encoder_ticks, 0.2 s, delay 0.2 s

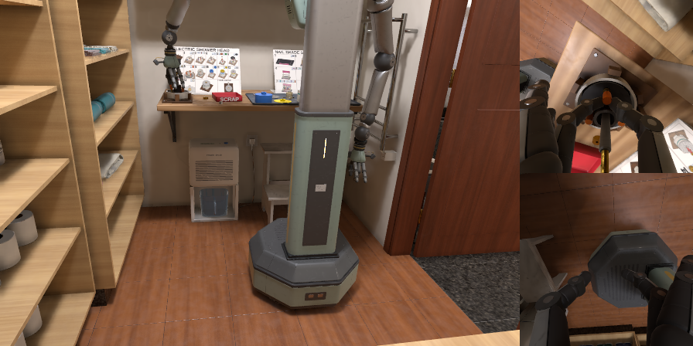R joints 19 27 -122 48 -1 -12 -62, 145 -284 534, -1 7 -100, -100 0 1, 44, tips 0 -31 145, 23 102 129, 0 30 147, -23 102 129. L joints 85 67 -122 58 -56 17 -64, 454 660 949, 0 -1 -100, 86 50 -1, 4, tips 0 13 144, 23 -86 141, 0 -9 146, -23 -85 142. Torso joints 914. Base. Camera -1516 474 1220, 92 -14 -37, -14 -99 4
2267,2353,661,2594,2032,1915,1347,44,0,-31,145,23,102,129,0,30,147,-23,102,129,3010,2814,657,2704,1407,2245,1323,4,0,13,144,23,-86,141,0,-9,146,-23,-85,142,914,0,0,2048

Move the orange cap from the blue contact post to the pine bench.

2267,2353,661,2594,2033,1915,1347,44,0,-32,145,23,102,130,0,30,146,-23,102,130,3031,2823,659,2715,1384,2236,1316,0,0,2,140,23,-82,143,0,9,138,-23,-79,144,914,0,0,2048
